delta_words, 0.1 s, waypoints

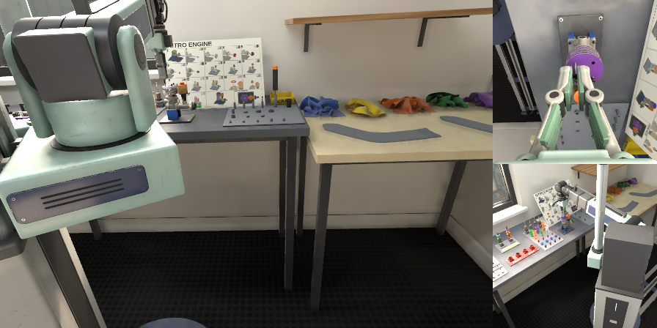R -301 139 1041, 0 100 0, 3 0 100, 5. Base. Camera 1161, -2 44 90, 100 5 0

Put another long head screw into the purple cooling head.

R down 9 tipaway 0 close 5 B500500500
